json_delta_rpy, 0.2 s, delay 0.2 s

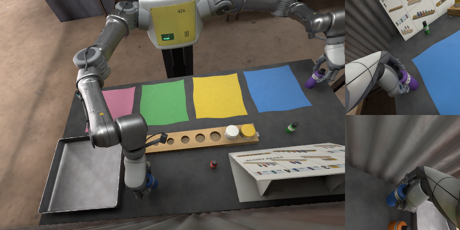R 864 -163 146, 0 0 -100, 98 -21 0, 39, tips 14 22 134, 26 77 135, 7 77 135, -12 46 60. L 460 642 76, 0 0 -100, -100 -8 0, 33, tips 14 -24 134, 25 -74 136, 7 -73 135, -11 -46 60. Base. Camera 964 -7 759, -50 -7 -86, 7 99 -12

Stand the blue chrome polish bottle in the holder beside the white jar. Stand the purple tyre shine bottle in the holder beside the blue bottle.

{"right": {"position": {"x": -26.1, "y": 30.2, "z": 3.1}, "rotation": {"roll": -0.1, "pitch": -0.2, "yaw": 1.7}, "grip": 0.23}, "left": {"grip": 0.18}}
